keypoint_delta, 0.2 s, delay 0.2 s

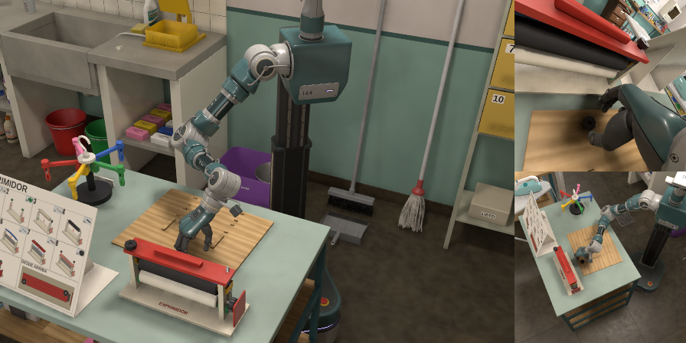R -156 1105 1247, 1 100 -1, -86 0 -51, 44, tips 15 17 124, 24 76 125, 6 76 125, -10 40 66, -22 39 59. Base. Camera 1171, 1 55 83, 100 -2 0

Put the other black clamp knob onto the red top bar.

R500508500503500504496500499t500500500i500500500m500500500r500500500l501500499 B500500500
